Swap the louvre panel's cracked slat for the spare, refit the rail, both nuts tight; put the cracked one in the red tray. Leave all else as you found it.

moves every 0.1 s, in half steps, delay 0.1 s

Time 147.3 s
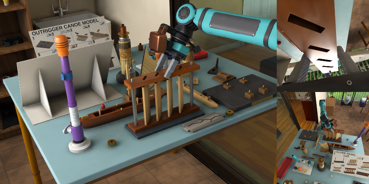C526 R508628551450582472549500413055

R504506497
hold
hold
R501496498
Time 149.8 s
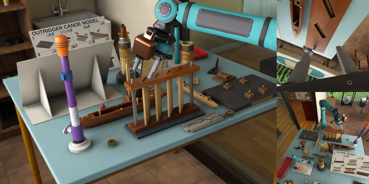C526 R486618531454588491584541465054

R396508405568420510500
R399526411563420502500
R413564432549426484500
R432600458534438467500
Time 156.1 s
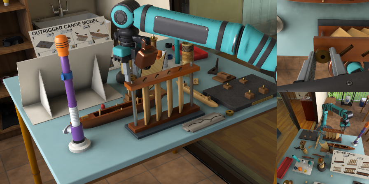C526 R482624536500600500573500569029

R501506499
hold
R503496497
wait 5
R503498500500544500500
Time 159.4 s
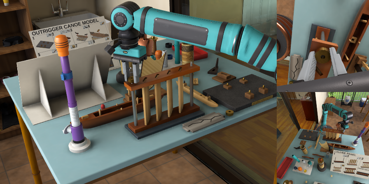C526 R482625536500600500423500564029

R503498497500634500500
R503498499500618500500
R503498499500594500510
R502498498500560500500
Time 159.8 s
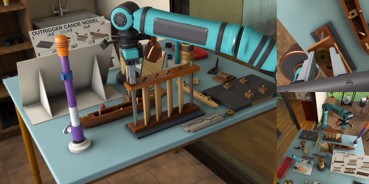C526 R482625536500600500488500599029

hold
R502498498500482500500
R504496498500430500500
R504496498500390500500
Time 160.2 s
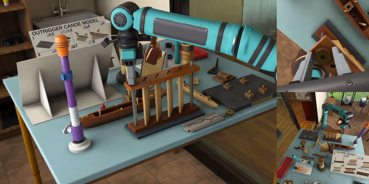C526 R482626536500600500499500600039

R504496498500372500500
R502496499500366500500
R503496499500366500500
R501496498500366500500
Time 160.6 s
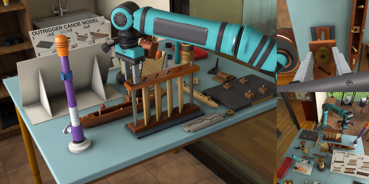C526 R482625536500600500430500572039

R503498497501366502500
R503498496501366502500
R503498497501366502500
R502496498500366500500
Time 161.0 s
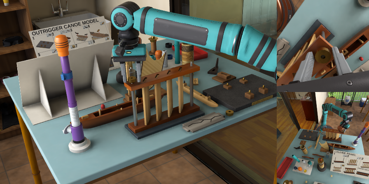C526 R482625536500600500400500499039

R502496498500366500500
R503496499500366500500
R503496499500366500500
R504498498500366500500
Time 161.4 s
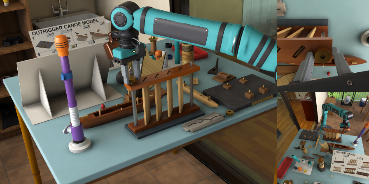C526 R482625536500600500440500420039

R503498498500366500500
R504498498500366500500
R502496500500368500500
R502496500500368500500
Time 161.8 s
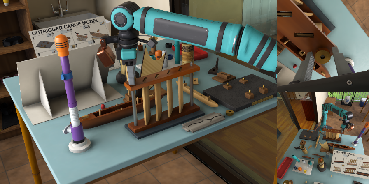C526 R482625536500600500517500402039

R502496498500366500500
R503498497500366500500
R504498498500366500500
R503496497500366500500
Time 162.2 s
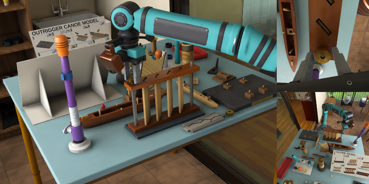C526 R482625536500600501583501445039

R502496499499366498500
R502496499499366498500
R502498500500366500500
R502498498500374500500
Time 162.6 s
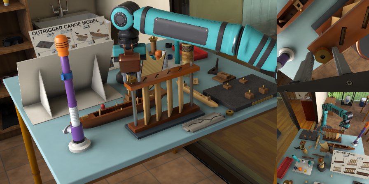C526 R482625536500600500599500513039

R503496497500398500500
R503496497501426498461
R502498497500460500500
R501498498500482500500
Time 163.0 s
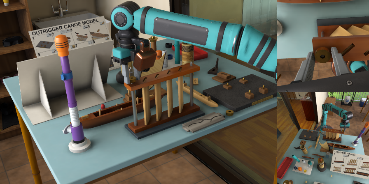C526 R482625536500600500575500566029

hold
hold
hold
R503498500500546500500
R503498500500592500500
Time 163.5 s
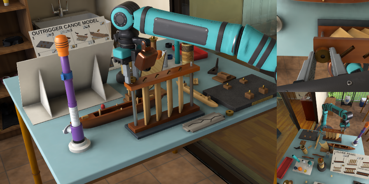C526 R482625536500600500572500569029

R503498500500624500500
R503498499500632500500
R503498499500634500500
R502498498500636500500
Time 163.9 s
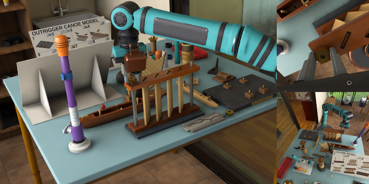C526 R482625536500600500600500504029

R504498498500636500500
R504498499500636500500
R504498498500634500500
R504498499500634500500
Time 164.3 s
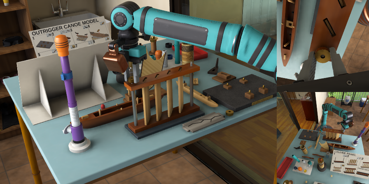C526 R482625536500600500571500430029

R504498498500634500500
R504498497500634500500
R504498499500634500500
R504498498500634500500
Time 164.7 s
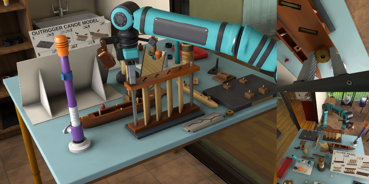C526 R482625536500600500508500400029

R504498498500634500500
R504498499500634500500
R503498498500634500500
R503498497500634500500
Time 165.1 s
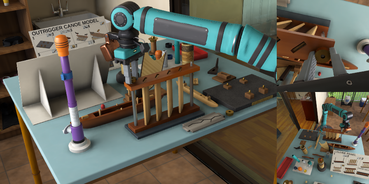C526 R482625536500600500433500426029

R504498498500634500500
R503498497500634500500
R502498499500634500500
R504498498500634500500
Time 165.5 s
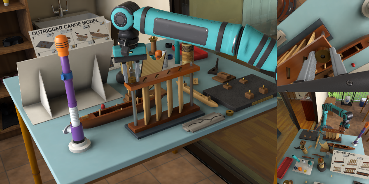C526 R482625536500600500400500498029

R504498497500634500500
R504498498500634500500
R503498498500634500500
R503498497500634500500
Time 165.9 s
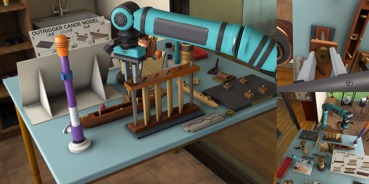C526 R482625536500600500430500571029

R504498498500618500500
R503498499500592500510
R502498498500560500500
hold
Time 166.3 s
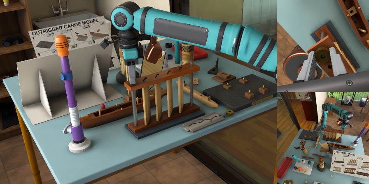C526 R482626536500600500499500600039

hold
hold
R502498498500472500500
R504498498500428500500
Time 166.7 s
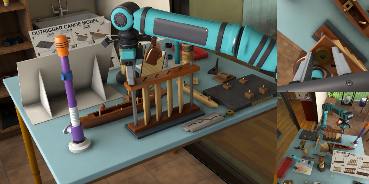C526 R482626536500600500508500600039

R504496498500390500500
R502496498500372500500
R502496499500366500500
R501498498502366501500
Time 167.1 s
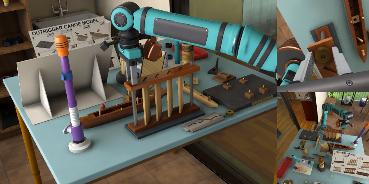C526 R482626536500600500447500584039

R502498497502366501500
R503496497501366502500
R504496498500366500500
R504496499500366500500
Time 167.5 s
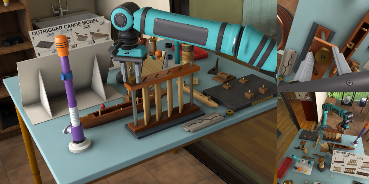C526 R482626536500600500402500519039

R502498498500366500500
R502498498500366500500
R503498499500366500500
R503496499500366500500
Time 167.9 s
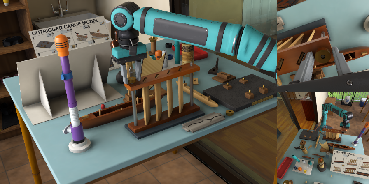C526 R482626536500600500413500450039

R504496498500366500500
R503496498500368500500
R504498498500368500500
R501498498500366500500
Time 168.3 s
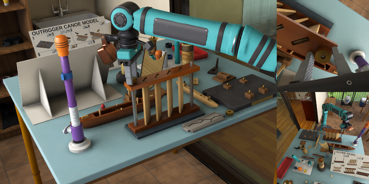C526 R482626536500600500477500403039

R502498498500366500500
R502496498500366500500
R503496499500366500500
R503496499500366500500
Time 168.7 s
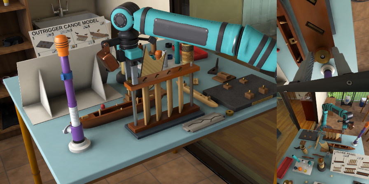C526 R482626536500600501563501422039

R503498497499366499500
R503498498499366498500
R504498499500366500500
R502496500500366500500
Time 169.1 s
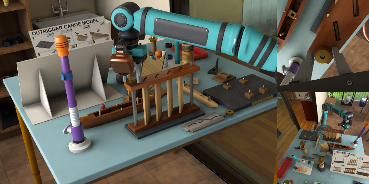C526 R482626536500600500598500483039

R502496498500374500500
R502496499500398498500
R503498497500426500461
R502496497500460500500
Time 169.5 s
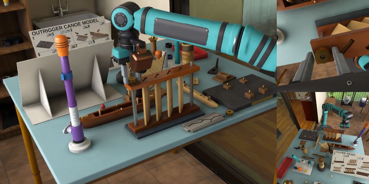C526 R482626536500600500580500560039

hold
hold
hold
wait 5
R503494497500544500500
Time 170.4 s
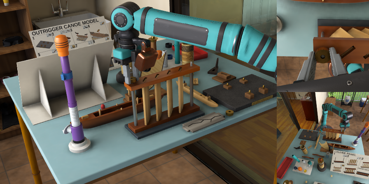C526 R482626536500600500573500569028

R503494497500590500500
R504494498500624500500
R504494498500632500500
R503494499500632500500
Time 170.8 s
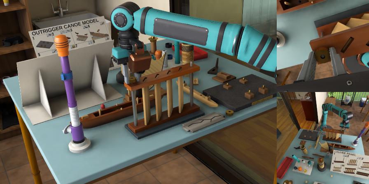C526 R482626536500600500594500533028

R502494498500634500500
R504494498500634500500
R503494497500634500500
R504494498500634500500
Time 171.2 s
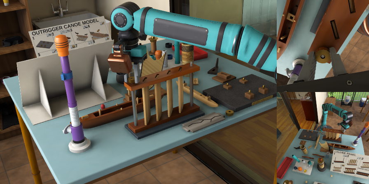C526 R482626536500600500589500454028

R503494497500634500500
R504494498500634500500
R504494497500634500500
R503494497500634500500
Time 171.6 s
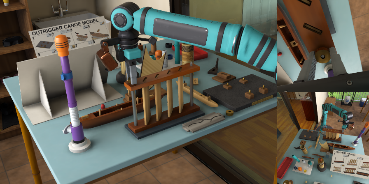C526 R482626536500600500528500404028

R504494498500634500500
R504494498500634500500
R503494497501634502500
R503494498501634502500
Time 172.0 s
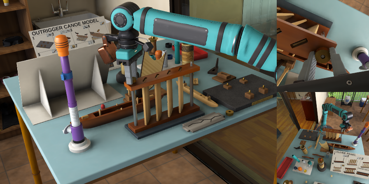C526 R482626536500600500441500419028

R503494497500634500500
R504494498500634500500
R503494497500634500500
R503494497500634500500
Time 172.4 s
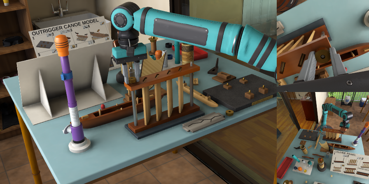C526 R482626536500600500402500478028

R504494498500634500500
R504494497500632500500
R503496497501632502500
R503496498501634502500
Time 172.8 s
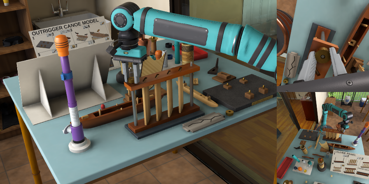C526 R482626536500600500423500563028

R503496497500634500500
R502496497500618500500
R503494497500594500510
R502494498500560500500
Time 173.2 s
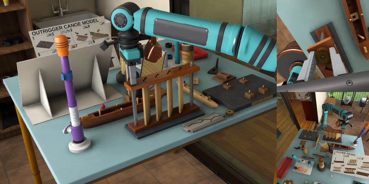C526 R482626536500600500481500598028

R502494498500530500500
hold
hold
R504498498500472500500
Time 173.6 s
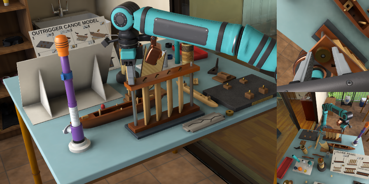C526 R482625536500600500508500600038

R504498498500428500500
R502498498500390500500
R502498498500372500500
R502498499500366500500
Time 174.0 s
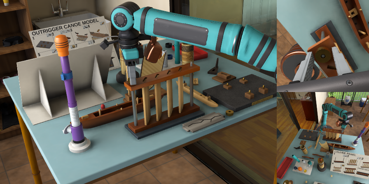C526 R482626536500600500474500597038

R504498497500366500500
R504496498502366501500
R502496499501366502500
R502496499501366502500
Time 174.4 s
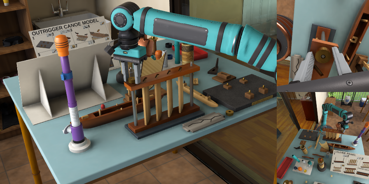C526 R482626536500600500412500548038

R501498498500366500500
R504498498500366500500
R504498498500366500500
R503496499500366500500
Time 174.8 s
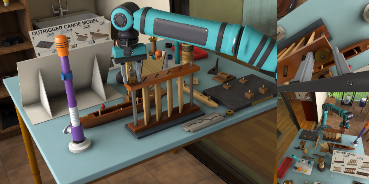C526 R482626536500600500405500469038

R503496499500366500500
R503496497500366500500
R503498498500366500500
R504498498500368500500
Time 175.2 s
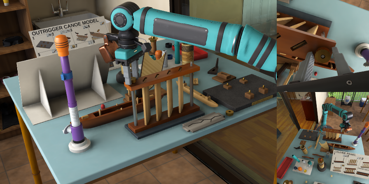C526 R482626536500600500467500405038

R502498500500368500500
R502496498500366500500
R502496498500366500500
R503496497500366500500
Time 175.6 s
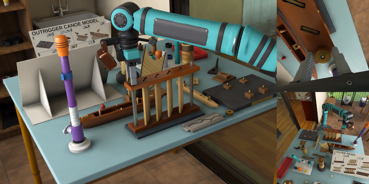C526 R482626536500600501537500407038

R503496499500366500500
R501496499500366500500
R502498499499366498500
R503498497499366498500
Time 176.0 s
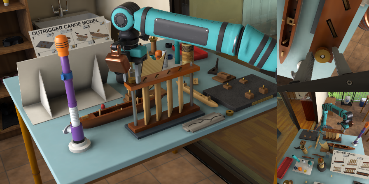C526 R482626536499600501596501473038

R504498497500366498500
R502496498500374500500
R502496499500398500500
R503496499500426500461
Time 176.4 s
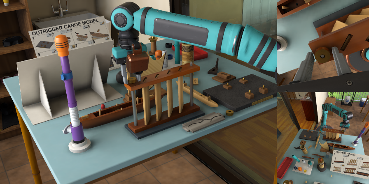C526 R482626536500600500591500541038

R504498498500460500500
hold
R503498497500496500500
hold
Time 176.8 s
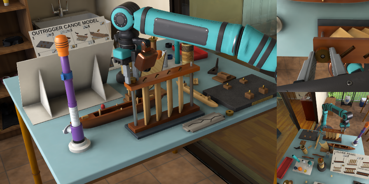C526 R482626536500600500573500569028

hold
R503498497500546500500
R503498497500590500500
R504498498500624500500
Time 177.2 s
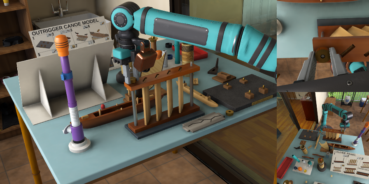C526 R482626536500600500586500551028

R503498499500632500500
R503498499500634500500
R502498498500634500500
R504498498500634500500
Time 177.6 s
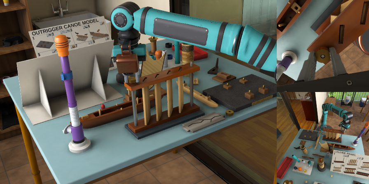C526 R482626536500600500596500473028

R504498499500634500500
R504498498500634500500
R503498497500634500500
R504498498500634500500
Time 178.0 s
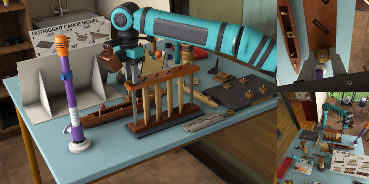C526 R482626536500600500547500412028

R504498497500634500500
R503498497500634500500
R504498498500634500500
R504498498500634500500
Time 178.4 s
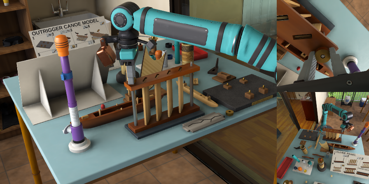C526 R482626536500600500478500403028

R503498497500634500500
R503498498500634500500
R503498497500634500500
R504498498500634500500
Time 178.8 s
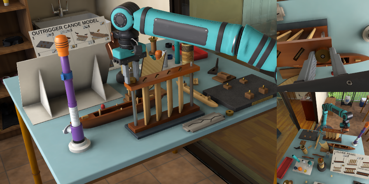C526 R482626536500600500414500450028

R503498497500632500500
R503498497500632500500
R504498498500634500500
R504498497500634500500
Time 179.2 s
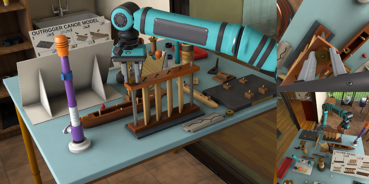C526 R482626536500600500407500537028

R503498497500634500500
R503498498500634500500
R503498497500634500500
R502498497500618500500
